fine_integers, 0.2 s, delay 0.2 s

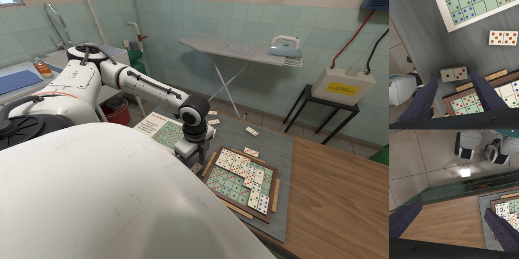R 322 -188 271, 0 0 -100, 0 100 0, 128. L 307 267 59, 0 0 -100, 99 11 0, 68. Base. Head 49 46. Camera 123 60 535, 46 52 -72, 75 -66 0
32198,-18833,27065,3,31401,-4,12800,30692,26733,5852,20910,23409,47,6838,0,0,0,8498,8035

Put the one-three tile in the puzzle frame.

32201,-18831,27072,2,31398,-4,12800,30658,26884,3411,20911,23416,45,6838,0,-2,-3,8474,8035
